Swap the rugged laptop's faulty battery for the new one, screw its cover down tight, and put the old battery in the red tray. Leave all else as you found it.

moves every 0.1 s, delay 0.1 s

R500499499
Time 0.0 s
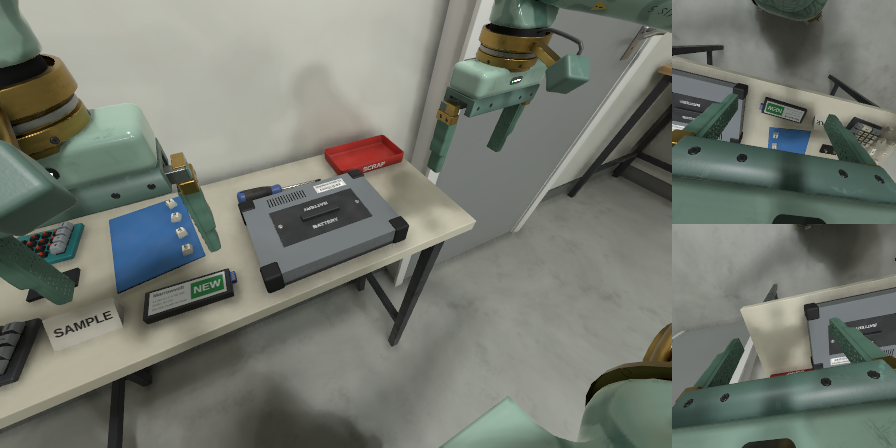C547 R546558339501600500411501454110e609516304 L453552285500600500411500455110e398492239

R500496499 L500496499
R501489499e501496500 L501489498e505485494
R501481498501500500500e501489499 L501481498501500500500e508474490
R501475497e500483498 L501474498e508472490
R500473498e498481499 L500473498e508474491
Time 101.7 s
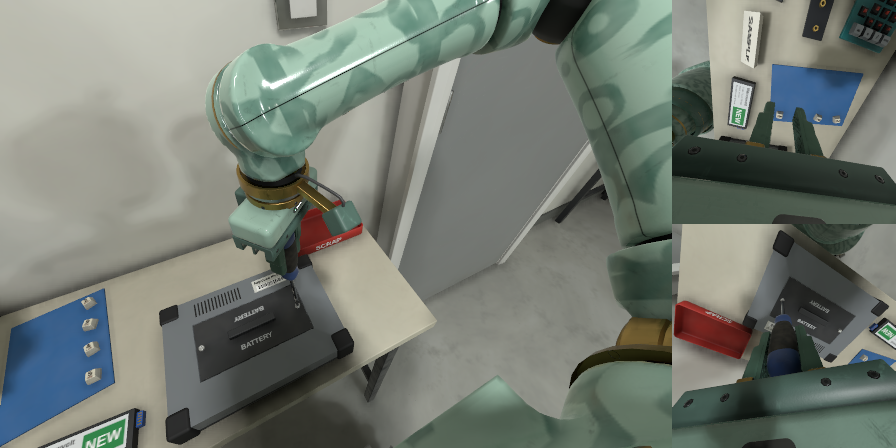C547 R480579306494600502474501403029e550505326 L378587265500600500454500589025e367535194

R501503499500442499500
R502503499500442499500
R502503499500442499500
R502503499500443499500
R502503499500443499500
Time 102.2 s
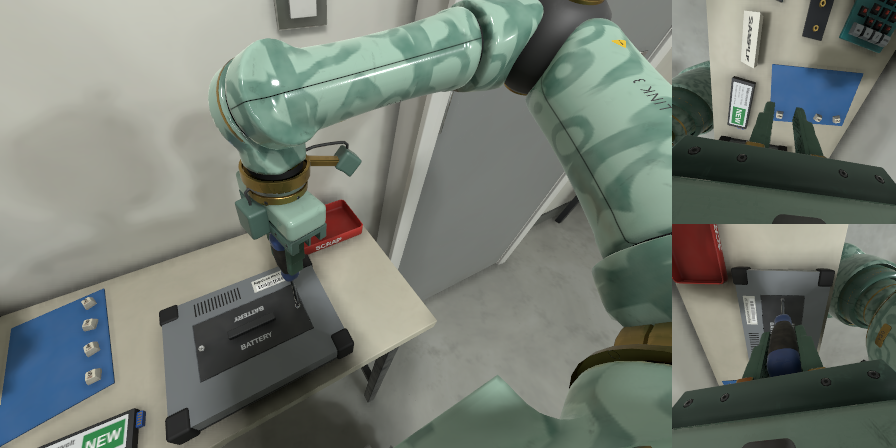C547 R480579305496600497574501432029e551519331 L378587265500600500454500589025e367535194

R502503500500442499500
R502503500500442499500
R502503501500442500500
R502503501500442500500e493524502
R502502501500442499500
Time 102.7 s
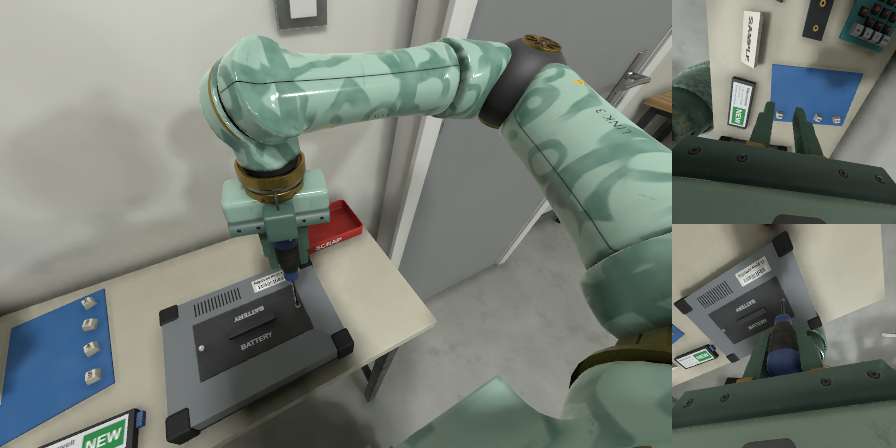C547 R481579306501600495594501534029e549529333 L378587265500600500454500589025e367535194

R501502501501442499500
R501502501500442500500
R501502501500442500500e492524499
R500501501500448500500e494514499 L502500500
R500495500500476499500 L507501502
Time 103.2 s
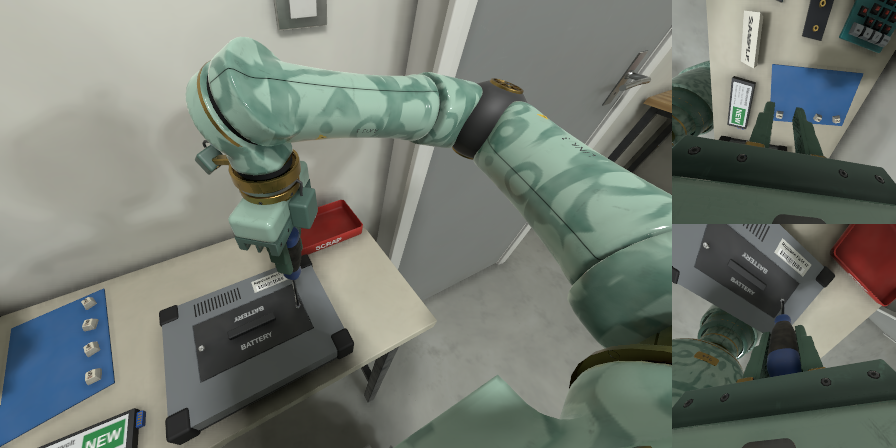C547 R481579306505600499514500599029e545540333 L378587265500600500454500589025e367535194

R501487500500505500500 L515501504
R503484500500510500500 L531503509
R506485502500504500500 L545506513
R515485508500501501500 L553507516
R527483514500501501500 L557507518
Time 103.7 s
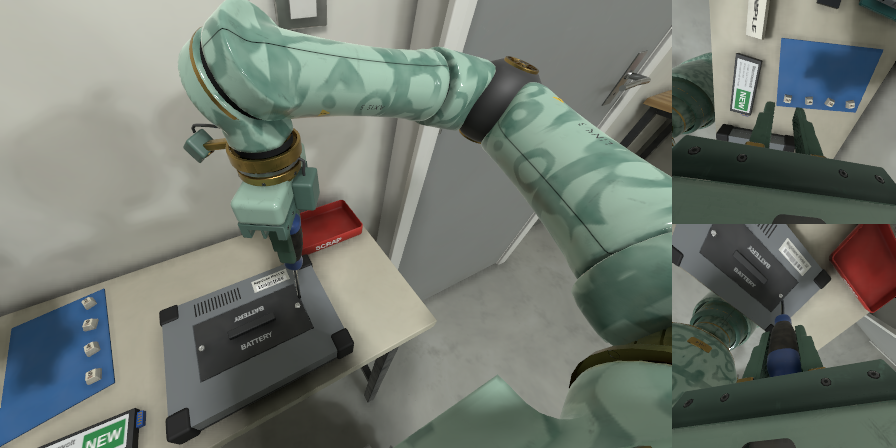C547 R483573307505600499512500599029e546534333 L393590271500600500454500589025e367534202

R540485520500502501500 L560508518
R547488524500502501500 L560508518500500500500e512494551
R550490526500502501500e558492489 L559508518
R551491526501503501500 L558508518
R552490526501503501500e555496480 L555510516
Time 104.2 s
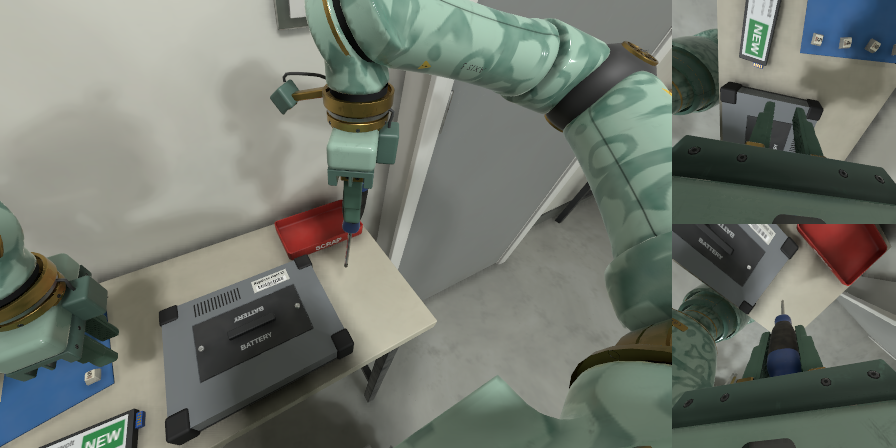C547 R507566320502600499516500599029e571530330 L426594281499600500454500589025e373532229

R551490526500502501500e550497477 L548512515
R548491526500502501500 L534516511
R545492523501502500500 L519520506
R534494517501502500500 L508518502
R522495511 L502513501
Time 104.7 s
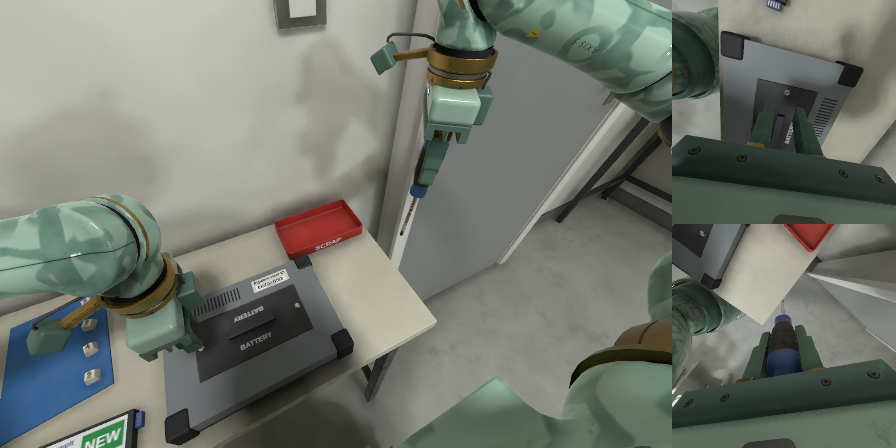C547 R533561334499600500520500598029e598530319 L445603287500600500454500589025e384535249

R510497506 L500507500
R503499502
hold
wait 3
R499499499
hold
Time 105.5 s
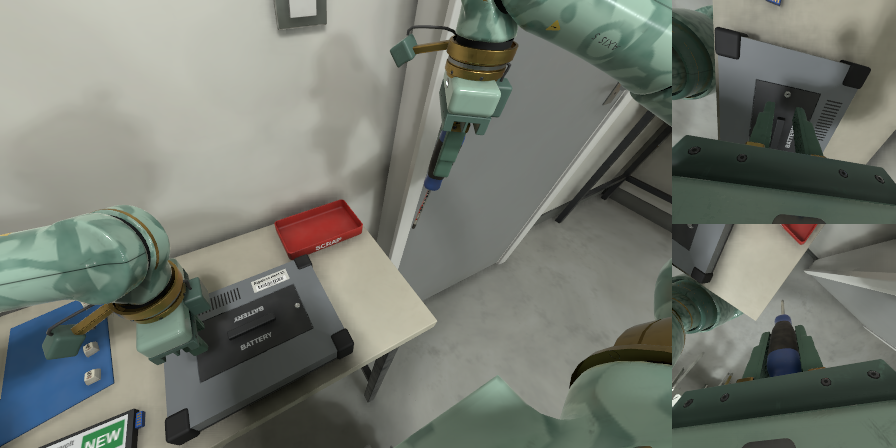C547 R537560336500600500521500598029e602531316 L445605287500600500454500589025e385538250

hold
hold
L499503500
L498507500
L498512500
L498516501
